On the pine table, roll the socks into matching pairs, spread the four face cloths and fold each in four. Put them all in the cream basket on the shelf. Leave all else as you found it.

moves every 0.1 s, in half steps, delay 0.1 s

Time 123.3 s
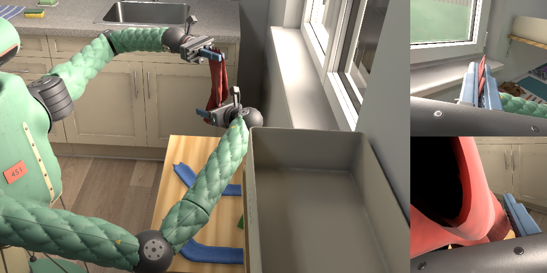C534 R502685567440524577579500561064e465709426 L513630550571496429430509429003e397672680

hold
R496498499
hold
R498498500500500500486
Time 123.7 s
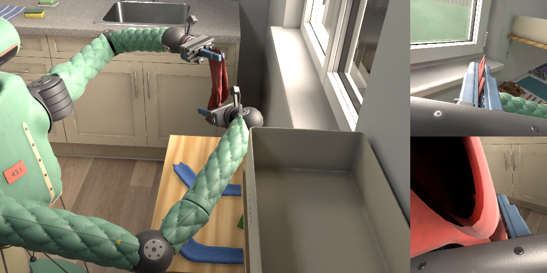C534 R502685567440524577579500561050e465709426 L513630550571496429430509429003e397672680

hold
hold
hold
R497496497500500500486
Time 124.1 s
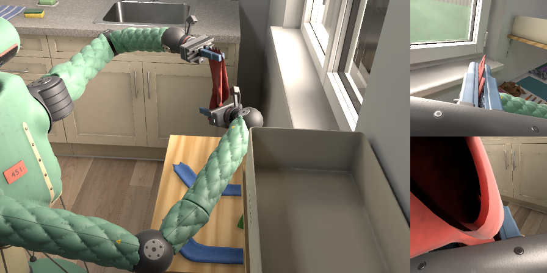C534 R502685567440524576579500562036e465709426 L513630550571496429430509429003e397672680

hold
hold
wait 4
R498498500500500500493
hold
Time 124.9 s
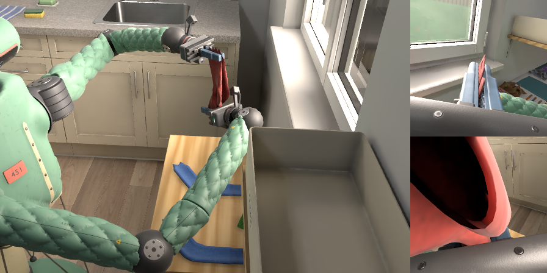C534 R502685567440524576579500562022e465709426 L513630550571496429430509429003e397672680

hold
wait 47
R496496499500500498494
L497498497
hold
